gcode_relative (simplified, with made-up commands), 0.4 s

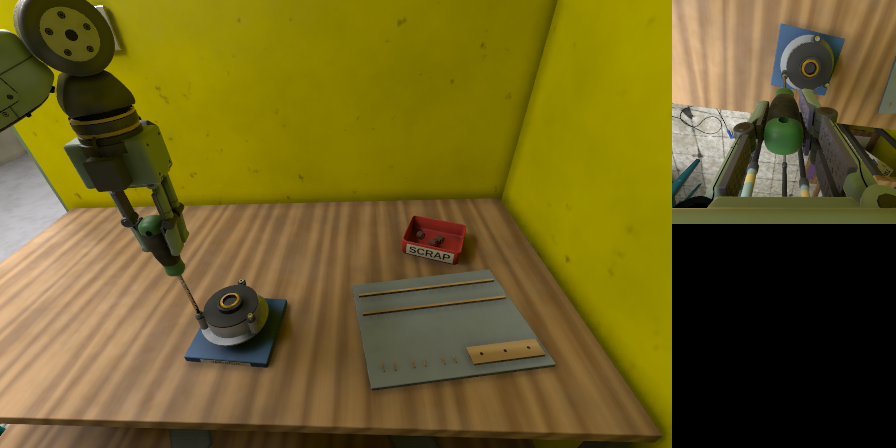R 606 197 248, 0 1 -100, 40 -92 -1, 31. Base. Camera 359 -165 511, 75 30 -58, 33 -94 -6

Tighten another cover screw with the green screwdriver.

G91 G1 X0.8 Y1.7 Z-0.1 A-0.2 B-0.1 C-49.5 S21.6
